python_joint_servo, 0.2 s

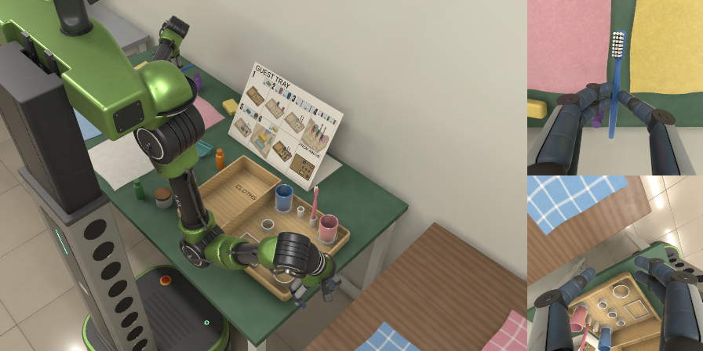R joints 82 4 129 34 -105 140, 195 -589 182, 0 -1 -100, -91 42 0, 54, tips 0 -36 146, 12 35 146, -12 35 146. L joints 25 30 79 -35 -87 -125, 591 528 120, 0 2 -100, 8 100 2, 5, tips 0 12 145, 12 -10 146, -12 -11 146. Torso joints 612. Base. Camera -362 -972 1312, 49 49 -72, 72 -70 0
right.servo_j([1.429, 0.067, 2.245, 0.593, -1.827, 2.445])
right.gripper.move(0.054)
right.move_thumb(0.000, -0.036, 0.146)
right.move_index(0.012, 0.035, 0.146)
right.move_middle(-0.012, 0.035, 0.146)
left.servo_j([0.433, 0.519, 1.383, -0.608, -1.511, -2.174])
left.gripper.move(0.005)
left.move_thumb(0.000, 0.012, 0.145)
left.move_index(0.012, -0.010, 0.146)
left.move_middle(-0.012, -0.011, 0.146)
torso.move(0.612)
base.move(0.000, 0.000, 0.000)

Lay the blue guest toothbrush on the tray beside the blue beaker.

left.servo_j([0.372, 0.450, 1.533, -0.633, -1.544, -2.259])
left.gripper.move(0.000)
left.move_thumb(0.000, 0.007, 0.144)
left.move_index(0.012, -0.007, 0.145)
left.move_middle(-0.012, -0.007, 0.145)
